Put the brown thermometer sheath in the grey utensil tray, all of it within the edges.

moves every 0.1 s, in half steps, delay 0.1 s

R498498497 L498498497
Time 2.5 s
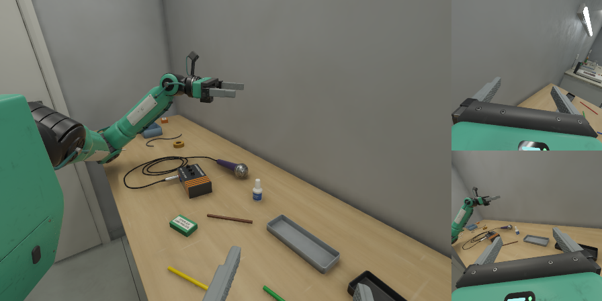C524 R514552290534507594594505466110e453604178 L508529427596507474474501403110e381581445

L504506492501500504500
L515520483503500512493
L524538467505500518500
L526552453507500524486
L520562440509500530500
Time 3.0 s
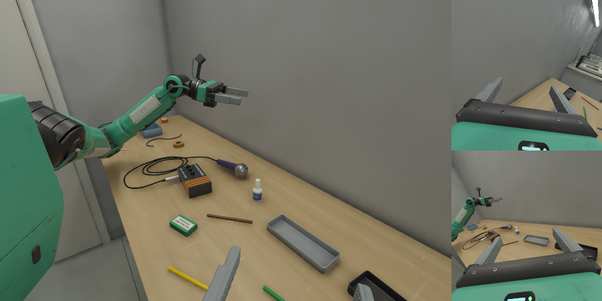C524 R514551290534507594594505466110e453604178 L512536422595518474474500403093e382577448

R497498499 L512568432510500532487
L504572427510500532500
L496570426510500532487e533440524
L488570426510500532500e539438522
L483570425509500530487e547436519
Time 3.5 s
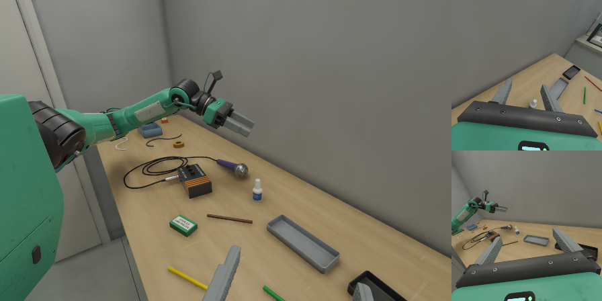C524 R514551290534507594594505466110e453604178 L515556403585547477474501403063e389563454

L479568427509500530500
L473570429507500532486
L470570431507500532500
L467570433510500532496
L468568439511500534500
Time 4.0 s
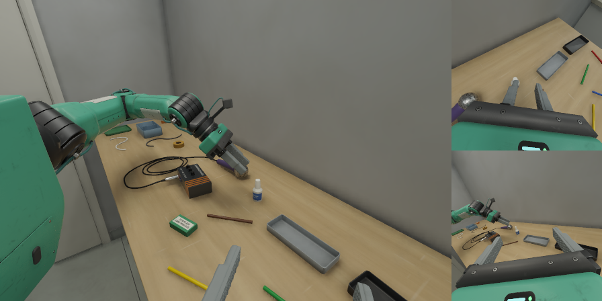C524 R514551290534507594594505466110e454604178 L509576384567572482474500403032e404545458

L467568445508500533500
L470564455509500530500
L471558469508500526500e582430476
L479546480505500518500
L485532488501500509500
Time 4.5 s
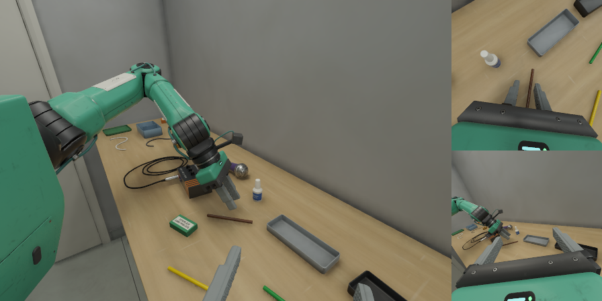C524 R515551290534507594594506466110e454604178 L501594371545589489474501403032e428523455

L491520494501500504500e522484493
L496506498e514484493
hold
hold
hold
hold
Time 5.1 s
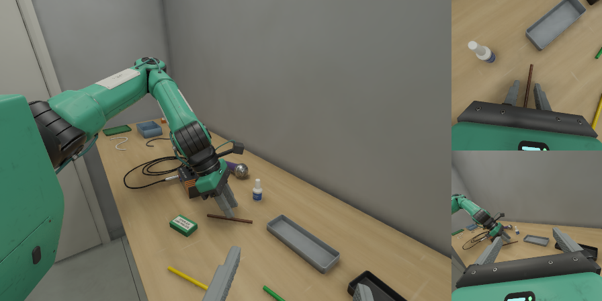C524 R514551290534507594594505466110e453604178 L500598370542590489474500403032e434519453

hold
L496496498
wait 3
L499500498
L498504497
L497508495
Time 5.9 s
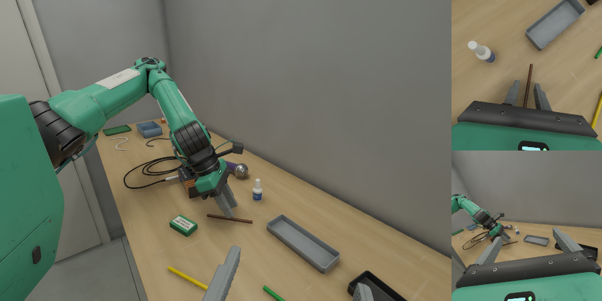C524 R514551290534507594594505466110e453604178 L500598370542590489474500403032e433519453

L497508495
L497508495
L497508495e512492497
L497508495e512486497
L498508497499500498500e513484491
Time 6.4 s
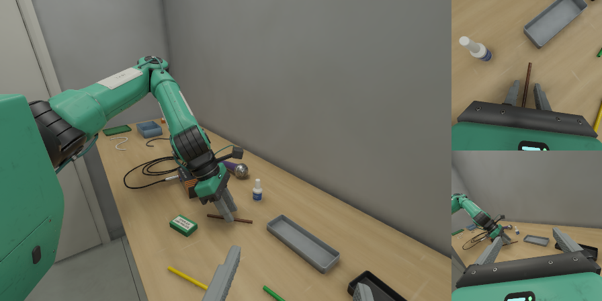C524 R514551290534507594594505466110e453604178 L500601369542590489474500403032e436518452

L498508497e512488492
L496510498
L498508497
L499508498
L499498498
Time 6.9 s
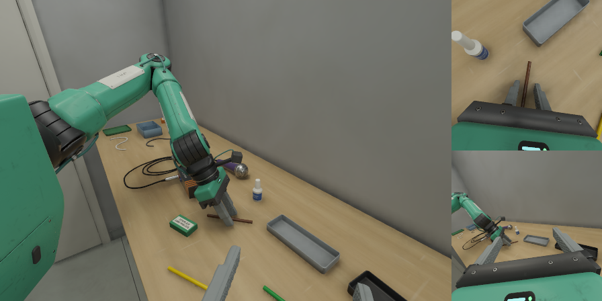C524 R514551290534507594594505466110e453604178 L499603368543590488474500403032e438516451

hold
hold
L497498499
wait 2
L497498499500500500468
hold
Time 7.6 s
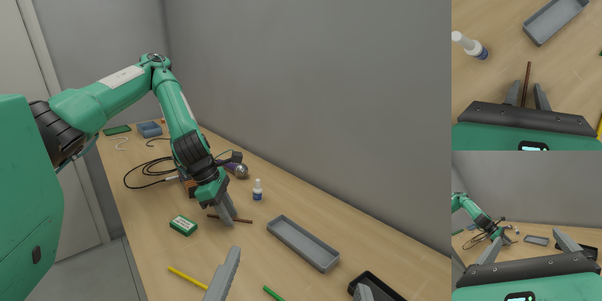C524 R514551290534507594594505466110e453604178 L500603368543590488474500403032e438516451

hold
hold
hold
hold
L501480497
L506460494500502500500
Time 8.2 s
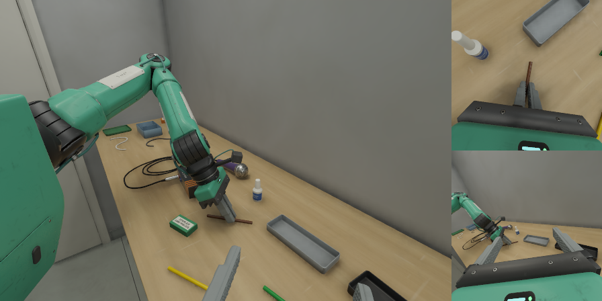C524 R514551290534507594594505466110e453604178 L499603368543590488474500403007e438516451

L520446487500510500500
L538442477500520500500
L557450466500530500500
L571464459500534500500
L581476455500536500500
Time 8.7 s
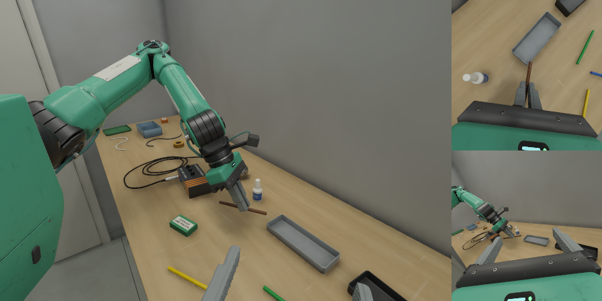C524 R514551290534507594594505466110e453604178 L510590362539590481457500410007e441506447

L584488453499538498500e573478451
L583502451499538498500e576494451
L578512454499536498500e575508454
L565518461499532498500
L549520472499528498500
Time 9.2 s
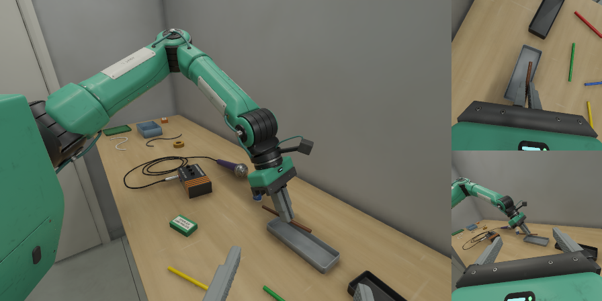C524 R515551290534507594594506466110e453604178 L533590349530590469429499430007e461500433

L531520481499522498500
L517516489499516498500e525512483
L507508496
hold
hold
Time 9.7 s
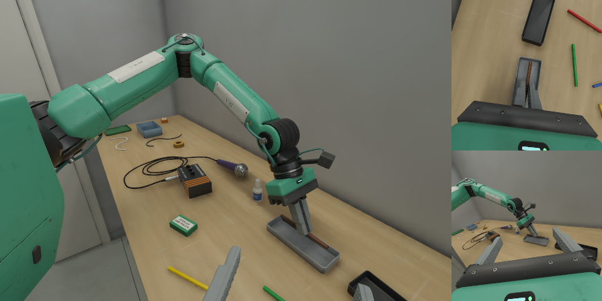C524 R514551290534507594594505466110e453604178 L539594345526590464419499442007e469504428

hold
L497510499
L496520501
L497524499
L497526499
L497522499
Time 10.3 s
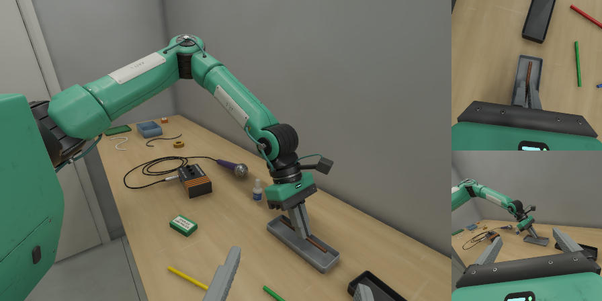C524 R514551290534507594594505466110e453604178 L539598345526590464419499441007e470505428

L497516499
L498508501
L498504501
hold
hold
